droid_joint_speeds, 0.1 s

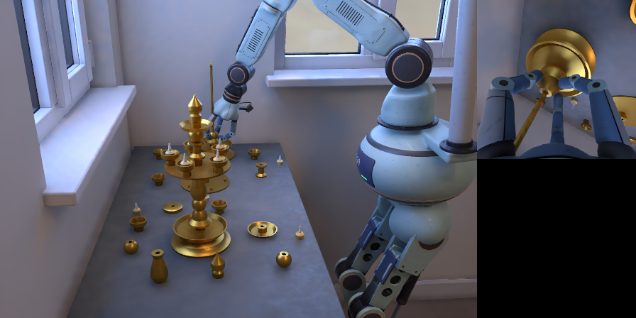R joints 26 43 104 -3 5 -111, 519 -269 78, 33 -20 -92, 5 98 -20, 34, tips 0 -33 146, 11 6 140, -23 17 145. Torso joints 308. Base. Camera 525 1285 648, -5 -92 -39, -100 5 -1

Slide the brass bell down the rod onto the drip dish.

[-0.01, -0.07, 0.07, -0.07, 0.00, 0.08, 0.73, 0.000, 0.000, 0.000, 0.043, 0.031, 0.014, -0.019, 0.003, 0.011, 0.000, 0.000, 0.000, 0.00]
